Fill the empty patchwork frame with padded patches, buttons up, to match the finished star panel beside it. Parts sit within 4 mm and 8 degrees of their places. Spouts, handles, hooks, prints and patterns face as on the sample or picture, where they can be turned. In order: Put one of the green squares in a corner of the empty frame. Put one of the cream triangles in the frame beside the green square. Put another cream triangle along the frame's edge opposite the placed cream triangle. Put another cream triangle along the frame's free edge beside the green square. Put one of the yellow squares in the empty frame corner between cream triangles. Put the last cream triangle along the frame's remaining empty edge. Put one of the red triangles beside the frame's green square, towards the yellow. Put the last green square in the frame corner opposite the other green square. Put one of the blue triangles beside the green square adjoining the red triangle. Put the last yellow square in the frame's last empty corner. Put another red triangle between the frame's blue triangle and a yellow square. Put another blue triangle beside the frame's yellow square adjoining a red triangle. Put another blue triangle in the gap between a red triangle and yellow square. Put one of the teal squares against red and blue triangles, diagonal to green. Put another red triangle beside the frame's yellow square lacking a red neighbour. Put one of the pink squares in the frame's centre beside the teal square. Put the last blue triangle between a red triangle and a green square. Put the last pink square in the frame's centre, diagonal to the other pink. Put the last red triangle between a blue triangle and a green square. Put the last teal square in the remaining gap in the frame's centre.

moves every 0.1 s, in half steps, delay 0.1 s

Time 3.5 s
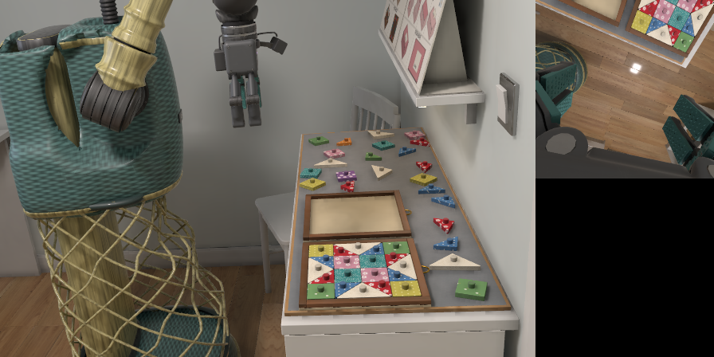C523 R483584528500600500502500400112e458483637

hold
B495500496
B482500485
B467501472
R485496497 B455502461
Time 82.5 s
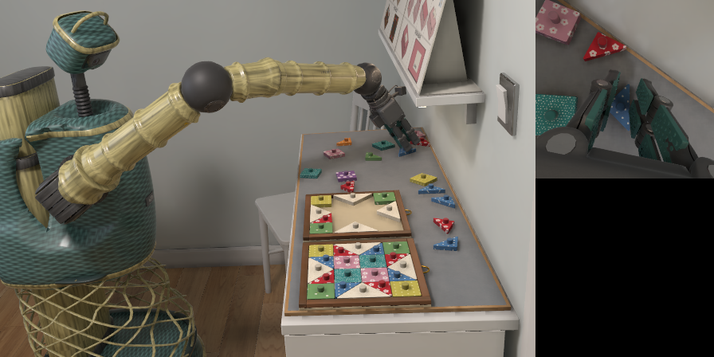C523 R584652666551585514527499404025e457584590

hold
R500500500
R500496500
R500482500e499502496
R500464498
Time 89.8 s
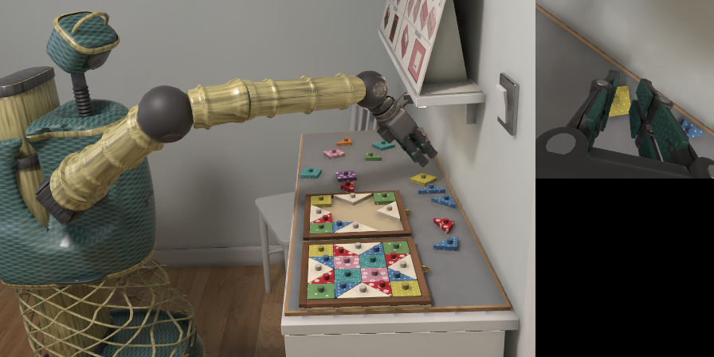C523 R584642611558580517529500404025e439587551

R508506506e508500506
hold
hold
hold
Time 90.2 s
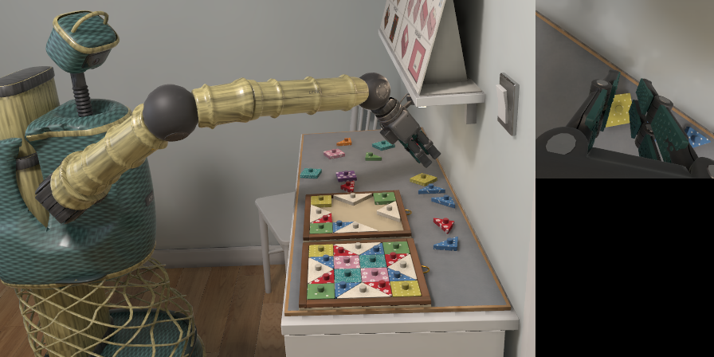C523 R585643612559579517528500404025e442587554

hold
R500522498498500499500
R500542498
R502542500
R500526500
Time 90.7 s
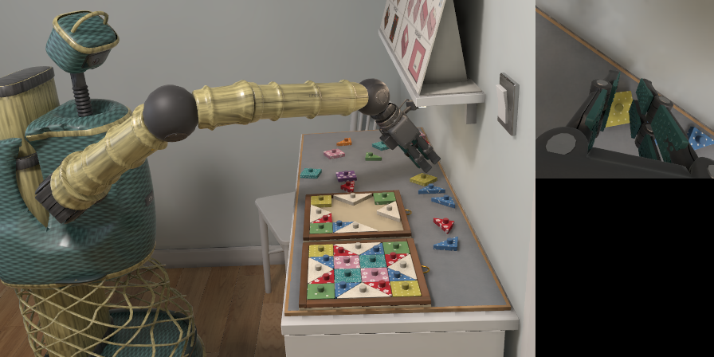C523 R585648612559579516528499404025e442588554

R498510500
hold
hold
R500500500500500500475
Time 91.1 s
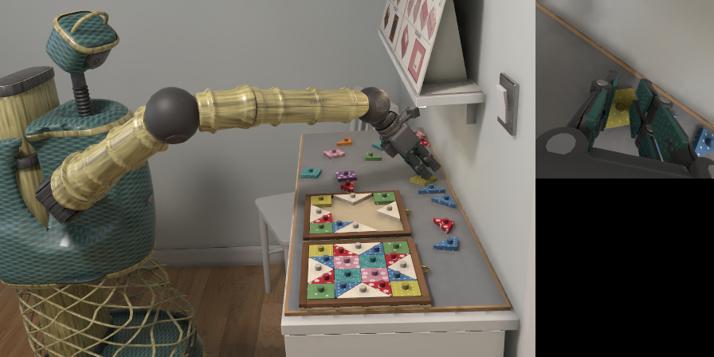C523 R585651612559579516528499404025e442589554

hold
hold
hold
R500488502e500504498
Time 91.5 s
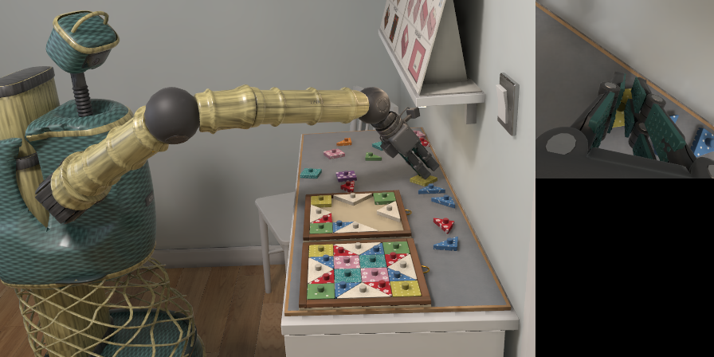C523 R585652612559579516528499404012e442589554

R500472502e498500499
R494460491500504500500
R486454477502512500500
R476460454500518500500
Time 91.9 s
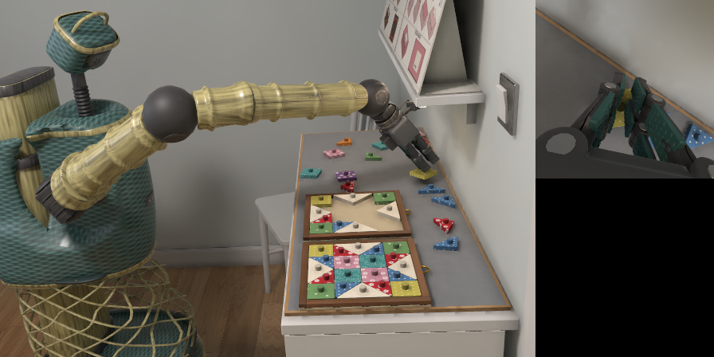C523 R585645610560579515525499403012e441588553

R467474434500524500500e456466482
R460486419500526500500e450470473
R455496410500528502500e448470472
R453498410499528502500e448472474
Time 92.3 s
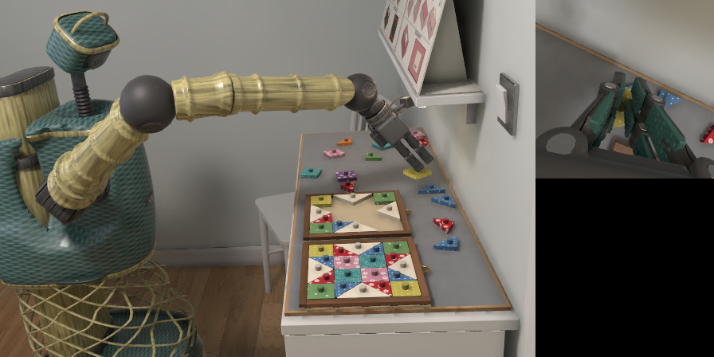C523 R577640595562578504508500400012e432580549

R453500410498528500500e449476475
R453500409500528500500e449478477
R455500408500528502500e452480479
R455500410499526502500e456482480
